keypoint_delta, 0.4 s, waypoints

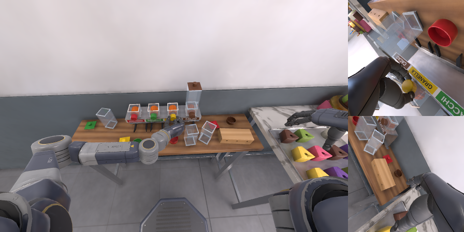R 471 367 231, 14 99 9, -53 0 85, 96, tips 15 -12 123, 21 106 124, 4 106 125, -13 107 122, -28 104 102. L -4 473 391, -8 10 99, -94 -34 -4, 23, tips 15 -26 124, 23 -64 125, 6 -64 125, -10 -43 56, -22 -42 51. Base. Camera 1419, 0 76 65, 100 0 0

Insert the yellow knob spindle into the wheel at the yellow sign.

R500500500500500500500500500 L500500513514506502486496500t502472490i498516494m500512495r500500500l501501501 B500500500
